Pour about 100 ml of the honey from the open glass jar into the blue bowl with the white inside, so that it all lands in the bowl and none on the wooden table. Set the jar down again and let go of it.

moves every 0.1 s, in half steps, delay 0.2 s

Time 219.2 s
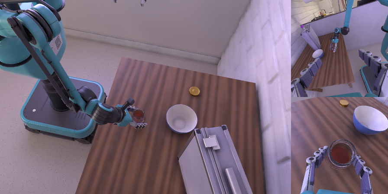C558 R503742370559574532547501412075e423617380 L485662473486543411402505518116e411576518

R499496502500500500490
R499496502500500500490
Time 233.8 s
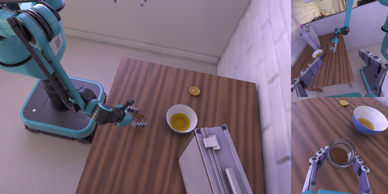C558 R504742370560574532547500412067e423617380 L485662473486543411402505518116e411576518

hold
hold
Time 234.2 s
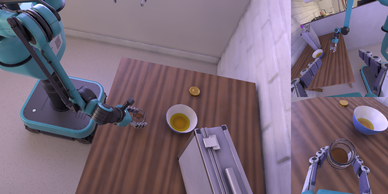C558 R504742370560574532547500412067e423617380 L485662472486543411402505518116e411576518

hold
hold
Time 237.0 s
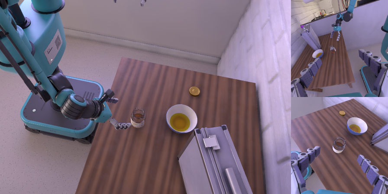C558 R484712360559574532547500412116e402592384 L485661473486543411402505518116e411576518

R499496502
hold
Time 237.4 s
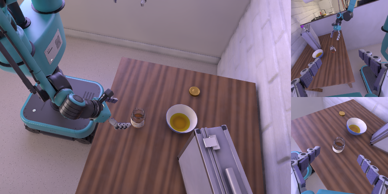C558 R484711360560574532547500412116e401591384 L485662472486543411402505518116e411576518

hold
hold
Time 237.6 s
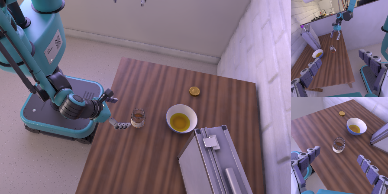C558 R484711360560574532547500412116e401591384 L485661472486543411402505518116e411576518

hold
hold
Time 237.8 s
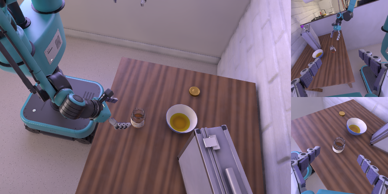C558 R484711360560574532547500412116e401591384 L485662472486543411402505518116e411576518

hold
hold
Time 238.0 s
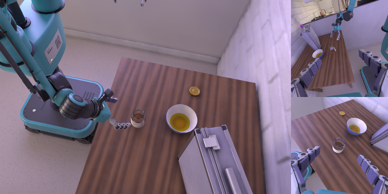C558 R484711360560574532547500412116e401591384 L485661472486543411402505518116e411576518

hold
hold
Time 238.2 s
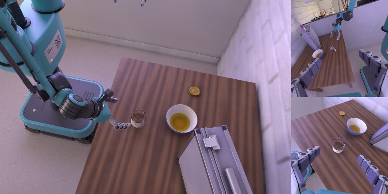C558 R484711360560574532547500412116e401591384 L485661472486543411402505518116e411576518

hold
hold
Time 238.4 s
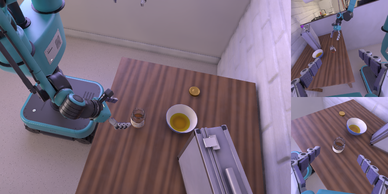C558 R484711360560574532547500412116e401591384 L485662472486543411402505518116e411576518

hold
hold
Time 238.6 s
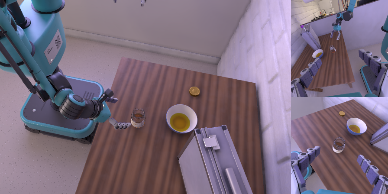C558 R484711360560574532547500412116e401591384 L485661472486543411402505518116e411576518

hold
hold
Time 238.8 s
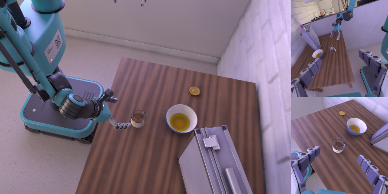C558 R484711360560574532547500412116e401591384 L485662472486543411402505518116e411576518

done
